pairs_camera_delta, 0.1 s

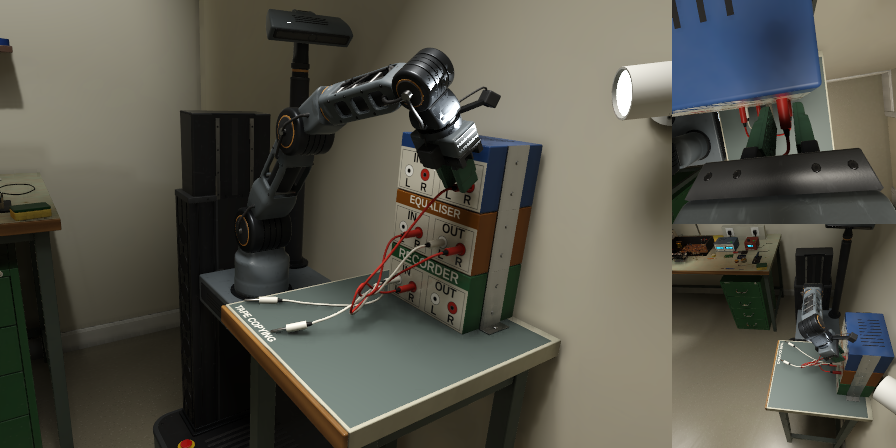R 209 -77 811, 43 72 54, 57 25 -78, 24. Base. Camera 431, 6 -96 -28

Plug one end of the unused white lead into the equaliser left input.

position x=-13 y=-10 z=-10 rotation rx=-0.1 ry=+1.4 rz=+0.4
